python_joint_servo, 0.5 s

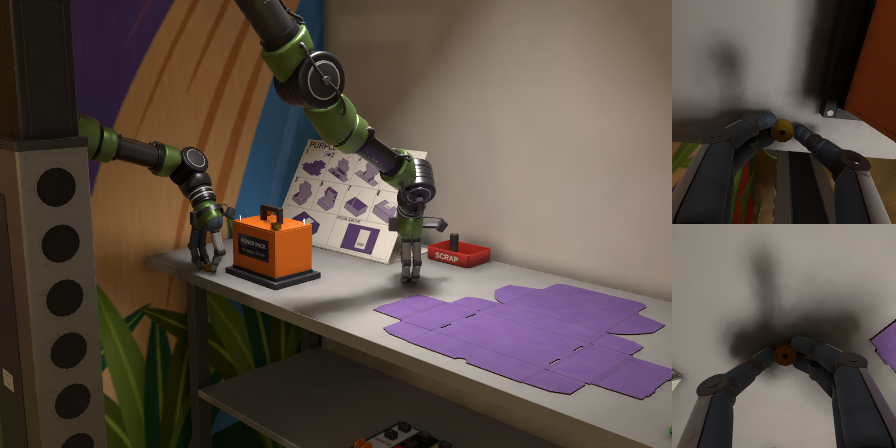R joints 9 31 27 49 -47 89, 619 -241 818, 0 0 -100, -64 -77 0, 17, tips 0 -18 145, 12 16 147, -12 16 147. L joints -5 -15 87 42 -72 82, 333 128 817, 0 0 -100, 1 -100 0, 18, tips 0 18 145, 12 -17 147, -12 -17 146. Torso joints 813. Base. Camera -584 -1236 1285, 68 70 -22, 72 -70 1
right.servo_j([0.152, 0.540, 0.480, 0.862, -0.818, 1.559])
right.gripper.move(0.017)
right.move_thumb(0.000, -0.018, 0.145)
right.move_index(0.012, 0.016, 0.147)
right.move_middle(-0.012, 0.016, 0.147)
left.servo_j([-0.089, -0.266, 1.520, 0.734, -1.264, 1.431])
left.gripper.move(0.018)
left.move_thumb(0.000, 0.018, 0.145)
left.move_index(0.012, -0.017, 0.147)
left.move_middle(-0.012, -0.017, 0.146)
torso.move(0.813)
base.move(0.000, 0.000, 0.000)

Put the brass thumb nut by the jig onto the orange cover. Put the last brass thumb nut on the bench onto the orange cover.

right.servo_j([0.152, 0.513, 0.543, 0.836, -0.842, 1.597])
right.gripper.move(0.000)
right.move_thumb(0.000, -0.004, 0.139)
right.move_index(0.012, 0.006, 0.143)
right.move_middle(-0.012, 0.005, 0.143)
left.servo_j([-0.088, -0.271, 1.533, 0.731, -1.272, 1.437])
left.gripper.move(0.000)
left.move_thumb(0.000, 0.004, 0.139)
left.move_index(0.012, -0.005, 0.143)
left.move_middle(-0.012, -0.006, 0.142)
